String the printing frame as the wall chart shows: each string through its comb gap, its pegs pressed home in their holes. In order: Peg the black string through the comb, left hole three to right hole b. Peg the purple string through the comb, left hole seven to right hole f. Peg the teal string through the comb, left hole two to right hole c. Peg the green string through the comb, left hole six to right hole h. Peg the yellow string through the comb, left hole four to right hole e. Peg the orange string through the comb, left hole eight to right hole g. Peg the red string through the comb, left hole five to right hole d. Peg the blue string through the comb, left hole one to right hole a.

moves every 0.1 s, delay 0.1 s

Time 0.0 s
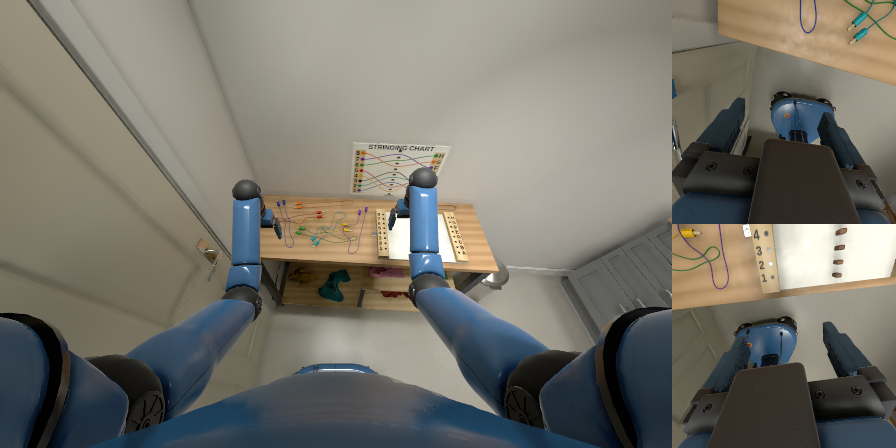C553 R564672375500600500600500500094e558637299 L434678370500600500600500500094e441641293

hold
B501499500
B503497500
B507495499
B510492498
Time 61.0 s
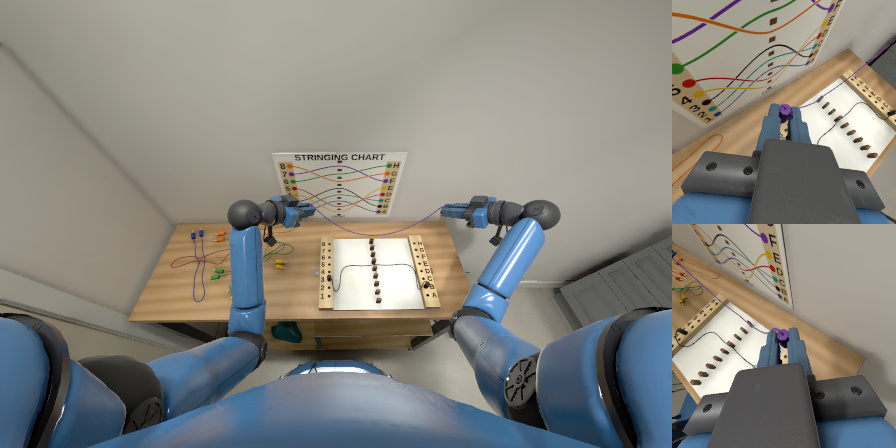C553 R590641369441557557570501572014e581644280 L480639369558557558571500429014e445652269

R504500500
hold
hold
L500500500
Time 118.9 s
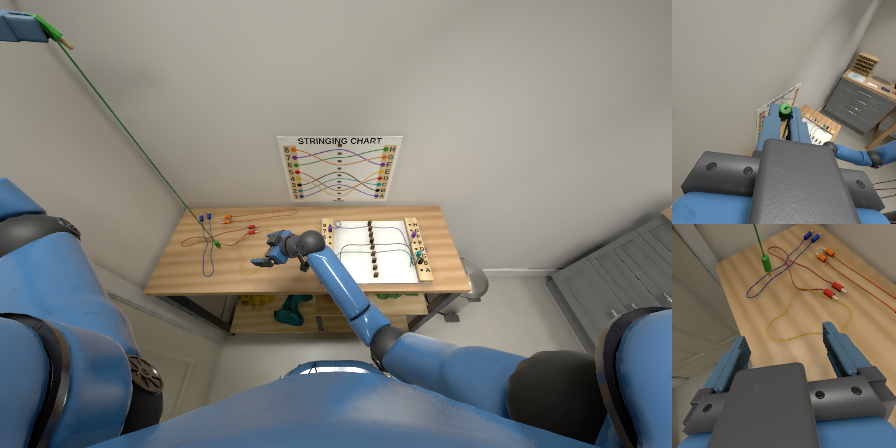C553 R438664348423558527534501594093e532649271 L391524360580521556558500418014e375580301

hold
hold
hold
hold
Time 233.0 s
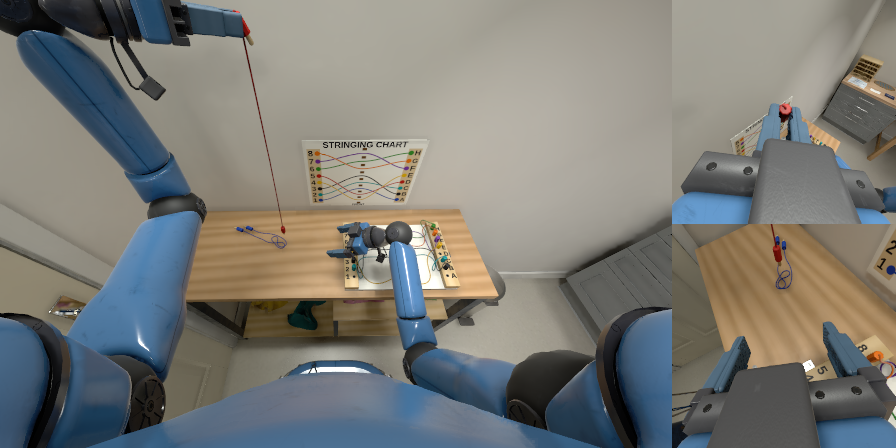C553 R498664355423557527534500594094e551654263 L462524367580521557558500418014e417591327

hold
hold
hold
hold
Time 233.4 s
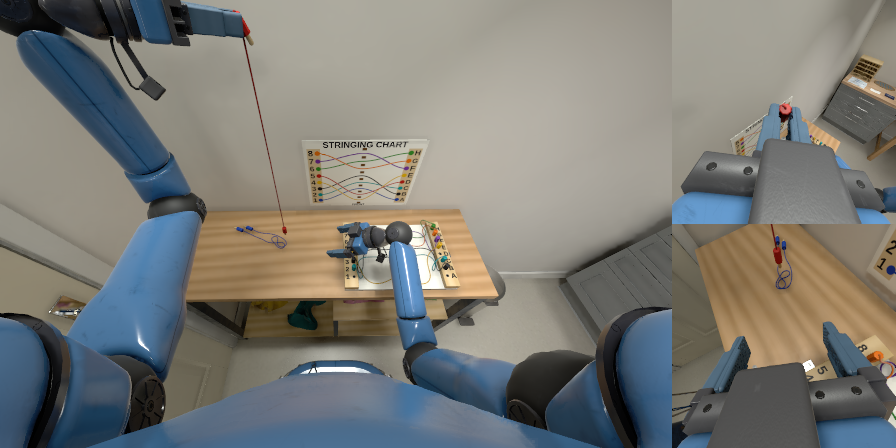C553 R498664355423557527534500594094e551654263 L462524367580521557558500418014e417591327

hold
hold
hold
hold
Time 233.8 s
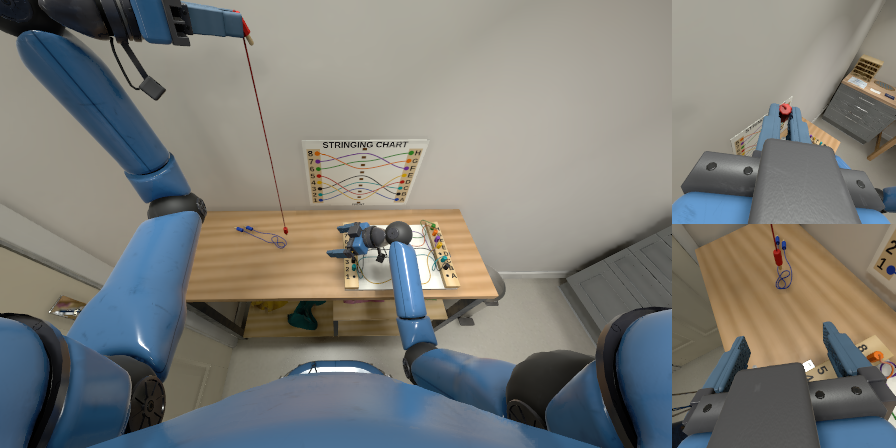C553 R498664355423557527534500594094e551654263 L462524367580521557558500418014e417591327

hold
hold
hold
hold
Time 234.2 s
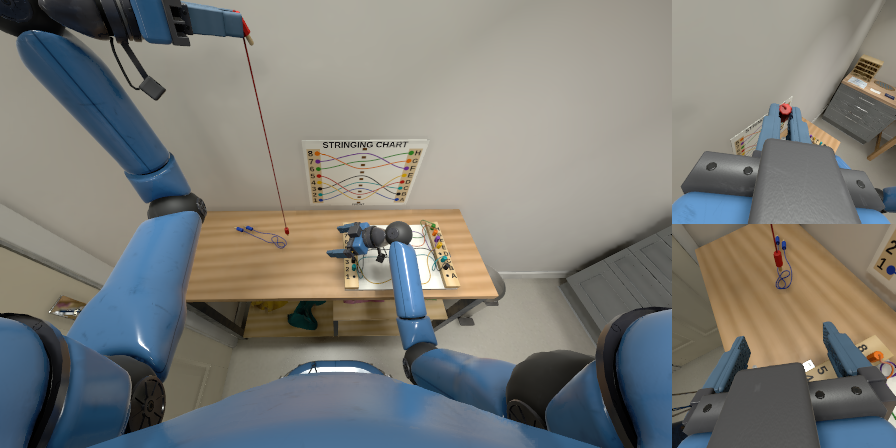C553 R498664355423557527534500594094e551654263 L462524367580521557558500418014e417591327

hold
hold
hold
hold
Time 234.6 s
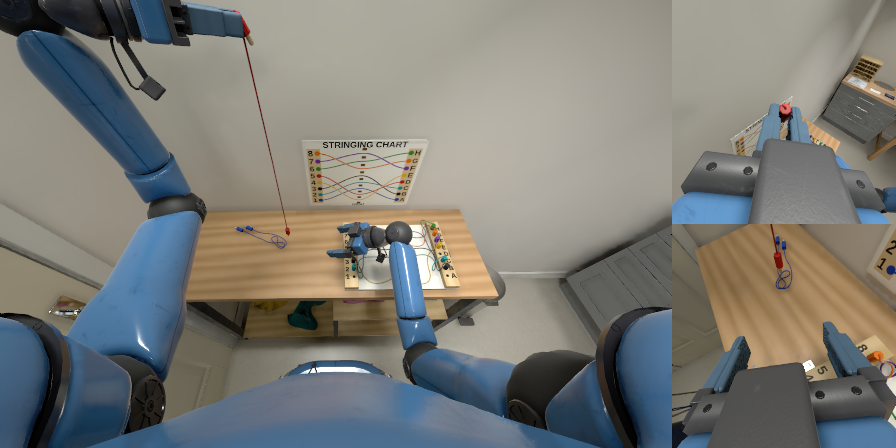C553 R498664355423557527534500594094e551654263 L462524367580521557558500418014e417591327

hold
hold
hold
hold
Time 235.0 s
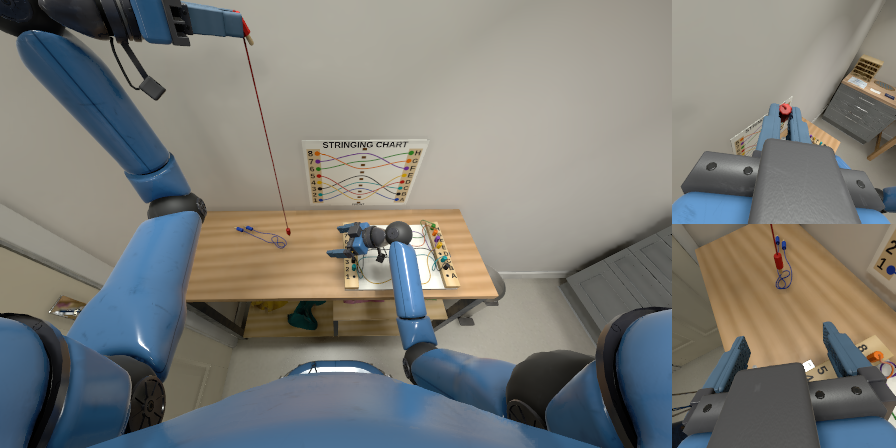C553 R498664355423557527534500594094e551654263 L462524367580521557558500418014e417591327

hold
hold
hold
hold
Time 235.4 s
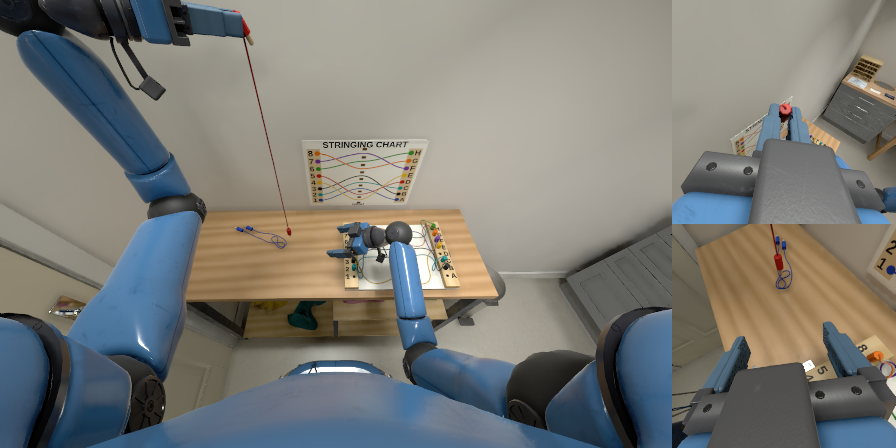C553 R498664355423557527534500594094e551654263 L462524367580521557558500418014e417591327

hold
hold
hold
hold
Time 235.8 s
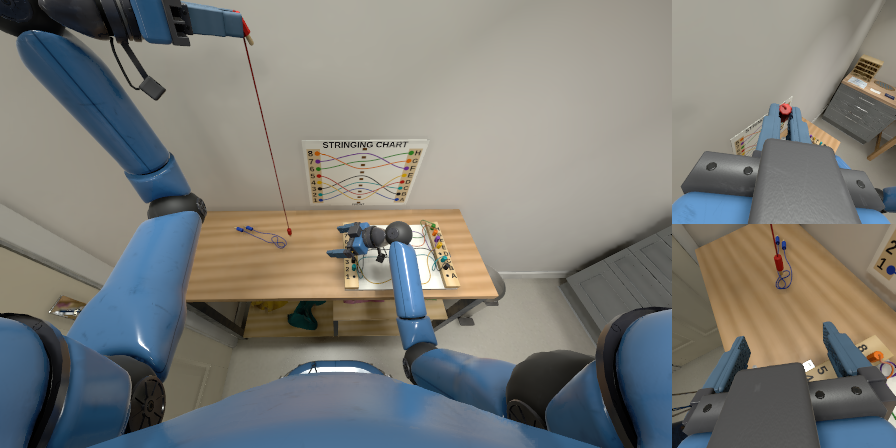C553 R498664355423557527534500594094e551654263 L462524367580521557558500418014e417591327

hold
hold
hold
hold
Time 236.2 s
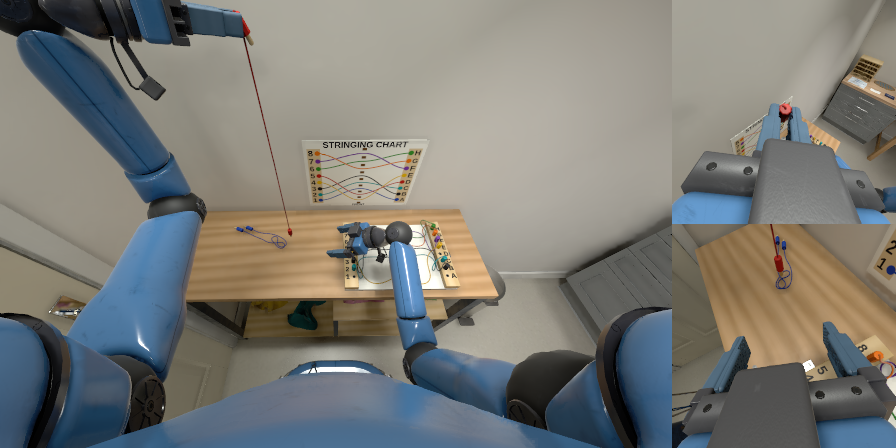C553 R498664355423557527534500594094e551654263 L462524367580521557558500418014e417591327

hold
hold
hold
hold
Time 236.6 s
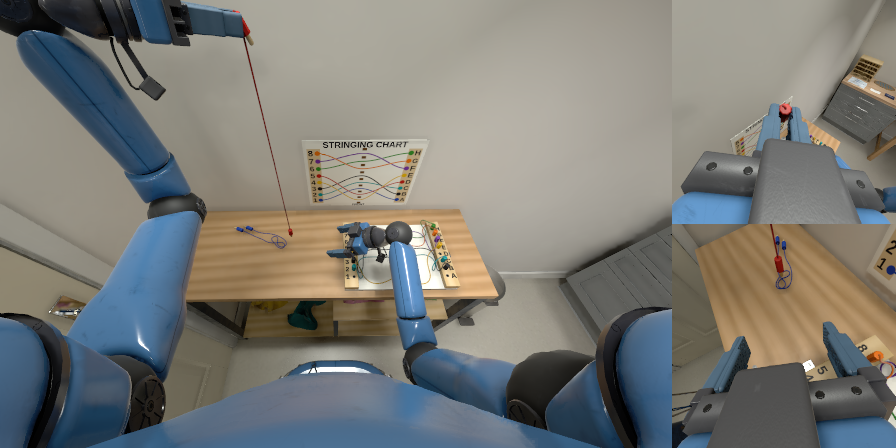C553 R498664355423557527534500594094e551654263 L462524367580521557558500418014e417591327

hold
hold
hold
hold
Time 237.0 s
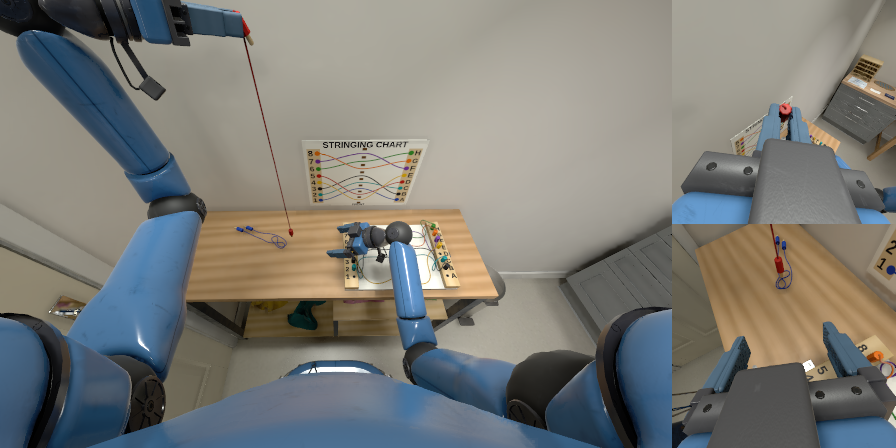C553 R498664355423557527534500594094e551654263 L462524367580521557558500418014e417591327

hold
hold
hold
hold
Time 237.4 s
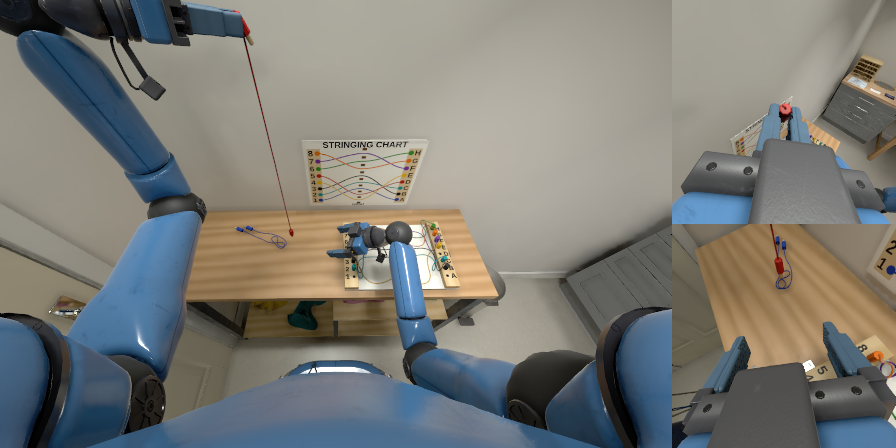C553 R498664355423557527534500594094e551654263 L462524367580521557558500418014e417591327

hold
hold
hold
R489502504501500500468
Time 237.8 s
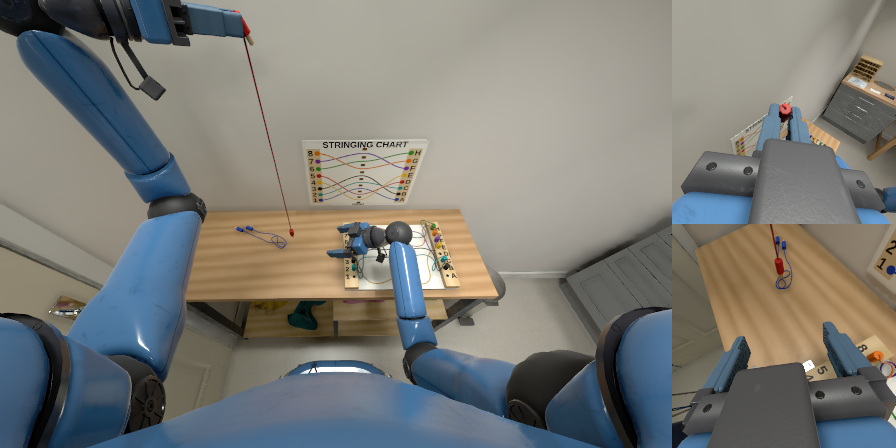C553 R498664356423557528534500594094e551654263 L462524367580521557558500418014e417591327

R476505509
R466508513
R460509514
R456509516
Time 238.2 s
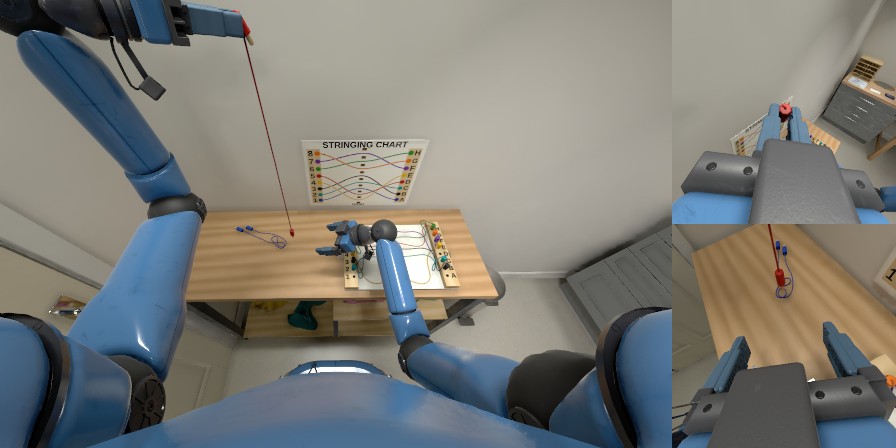C553 R484668361423557528534500594081e547652269 L462524367580521557558500419014e417591327

R455509516
R459508514
R464506512
R472504510
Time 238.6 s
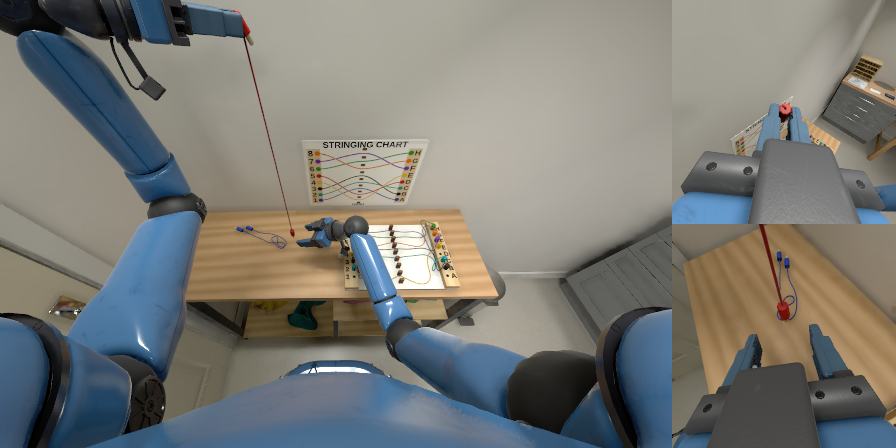C553 R466671367423557528534500594062e540649277 L462524367580521557558500419014e417591327

R481502507
R490501503
hold
R500499500
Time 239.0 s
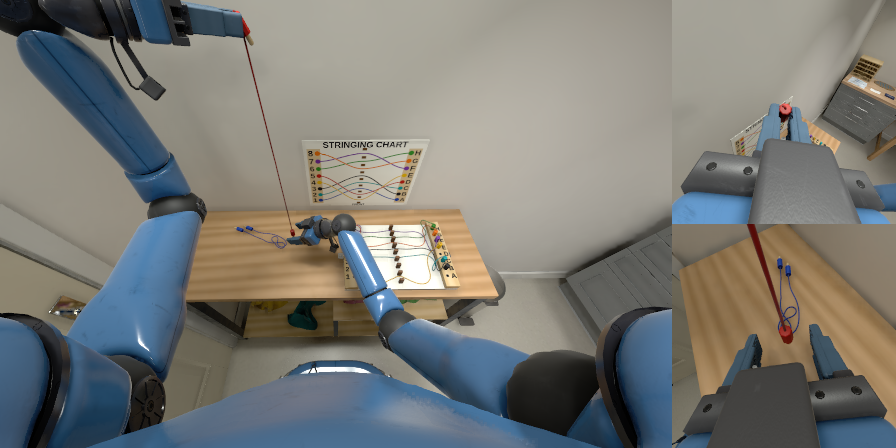C553 R460672369423557528534500594062e537647280 L462524367580521557558500418014e417591327

hold
R500500500500500500460
R498500502500500500460
R496499504500500500460
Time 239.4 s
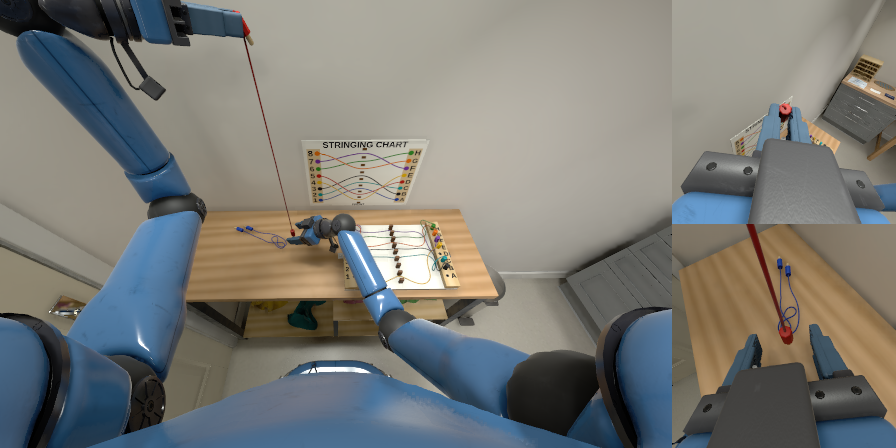C553 R460672370423557528534500594055e537647280 L462524367580521557558500418014e417591327

hold
R500500501500500500460
R500500500500500500466
hold
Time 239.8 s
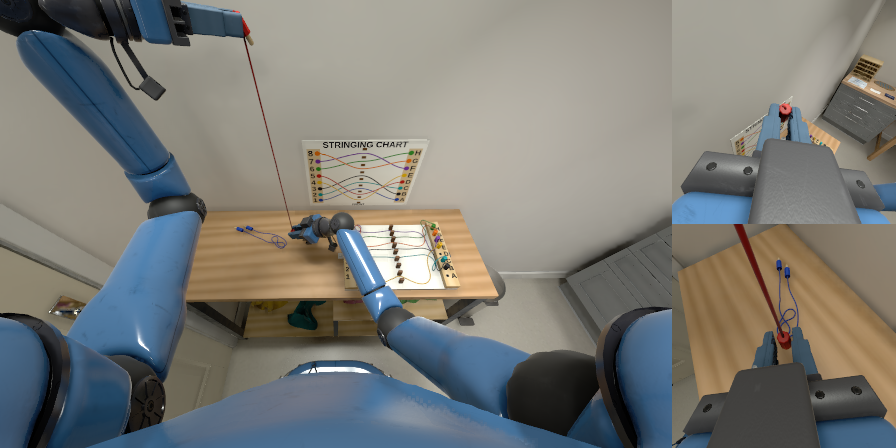C553 R459672371423557528534500594015e537646281 L462524367580521557558500418014e417591327

hold
hold
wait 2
R512489496500503500500 L503512496499500501500
R524477492499506500500 L507525492498499502500
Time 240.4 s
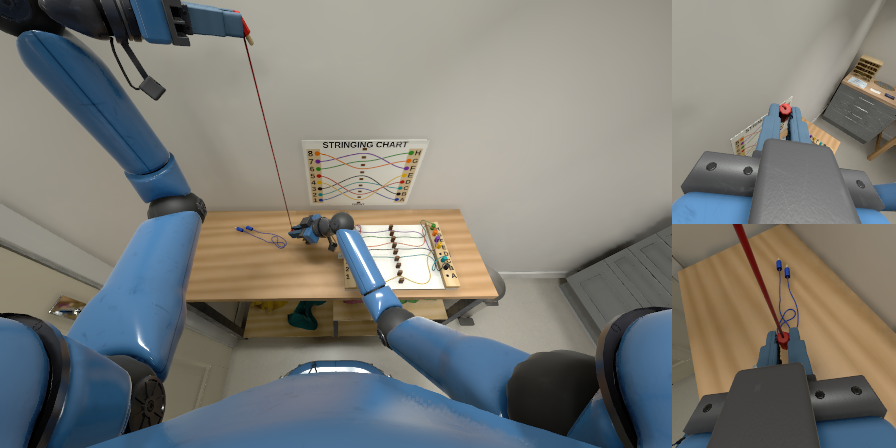C553 R461670370423557529536500593014e538647280 L462526366579522557558500419014e418593326

R534470489499508500500 L511534488498498503500
R542467486500509500500 L512539486497498504500
R549467484500510500500 L513542485497498504500
R553468483500511500500 L515543484497498503500
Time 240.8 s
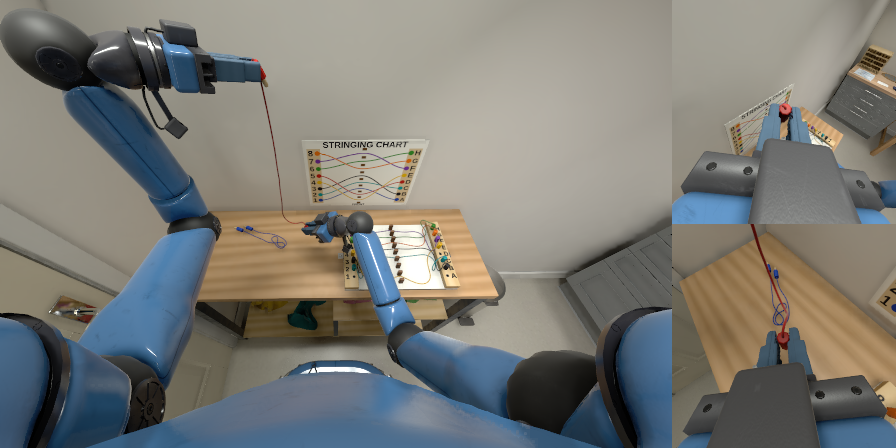C553 R479656364428557539548500588014e544652270 L467543361576528558561500421014e423606322

R555471483500511500500 L515543484498498502500
R556475484500511500500 L515542485499498501500
R558478484500511500500 L515542485499498501500
R560480485499511500500 L516543486498498502500
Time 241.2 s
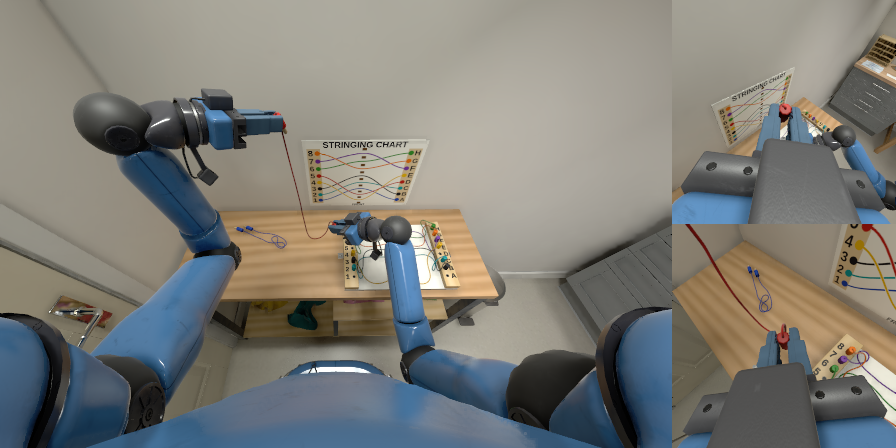C553 R504645357436557551562500578014e551654260 L474562354574530561564500423014e432624312

R561483486499511500500 L516545490495498503500
R562486486500510500500 L516548495493498504500
R563488487500510500500 L517552497492498504500
R564490489500510499500 L517554497491498505500
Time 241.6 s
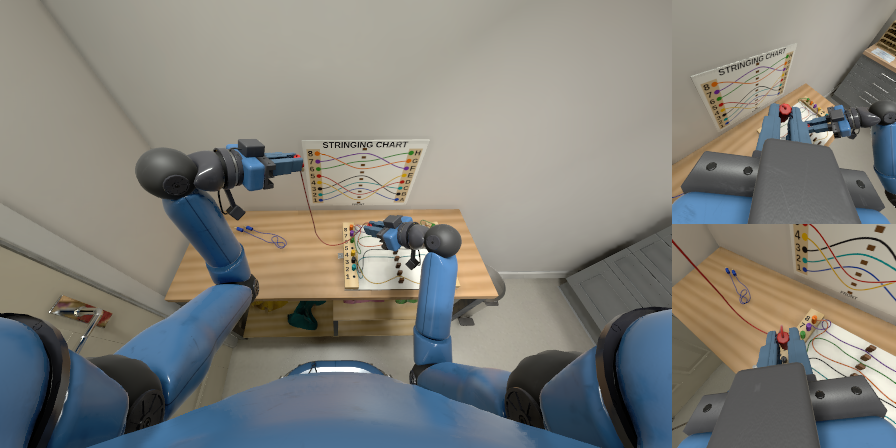C553 R535637350446557562575500566014e554655254 L482587351569541559566495425014e441638297

R564493490500510499500 L518552495491498506500
R564495490500509500500 L519550492492498508500
R565497491499509500500 L519548490493499508500
R566500493499509500500 L518545489495499507500
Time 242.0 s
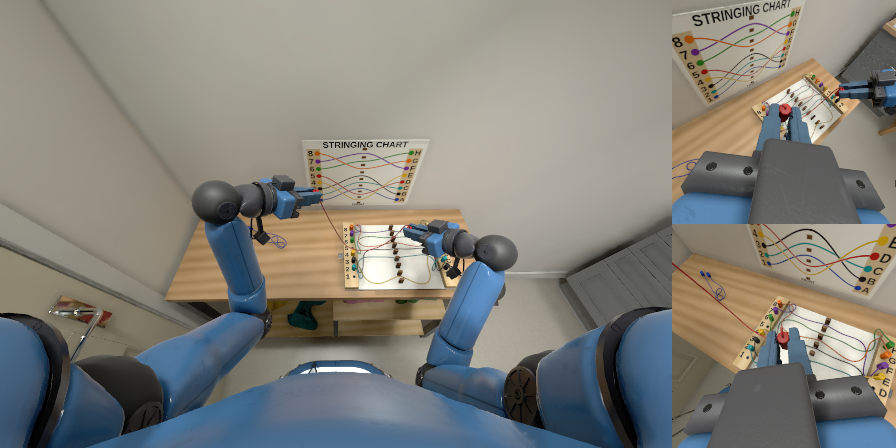C553 R563635345455557568584501555014e558655254 L490609347563555555569494427014e449648282

R565502495500508499500 L518542489498499505500
R565503496500507499500 L517539489501498503500
R565504497500506500500 L515535490502498502500
R564506498500505500500 L514531491503499501500
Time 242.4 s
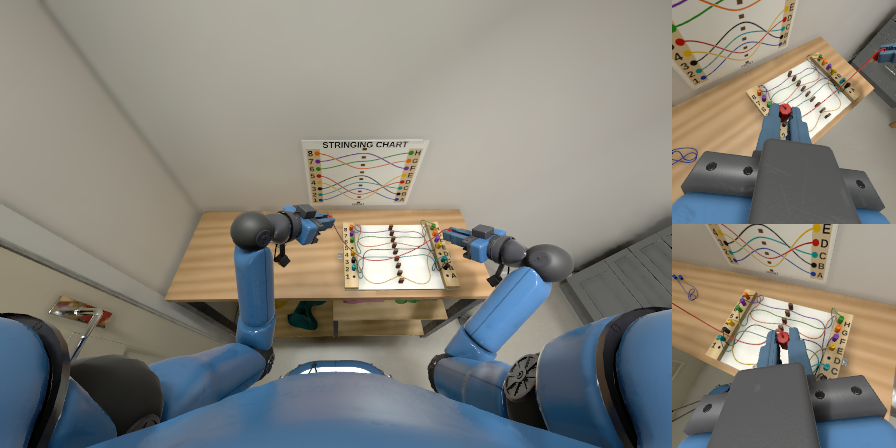C553 R588637343461557572588501548014e567654258 L497625343559558557571498429014e450654263

R557507499500504499500 L514530494
R549507500500503499500 L512530497
R539506500499503500500 L509527499500500500500
R529504500 L507521499
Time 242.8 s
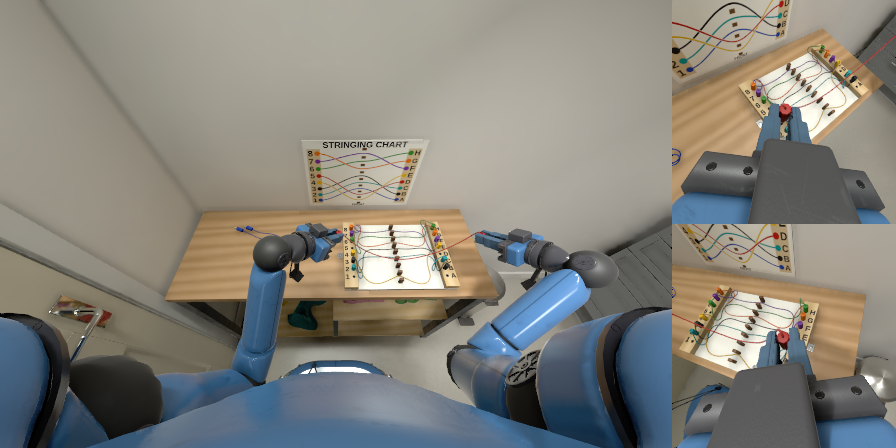C553 R611640343464558574590501543014e577651261 L503639342558557558571500429014e447656250

R516502500 L503511499
hold
hold
hold
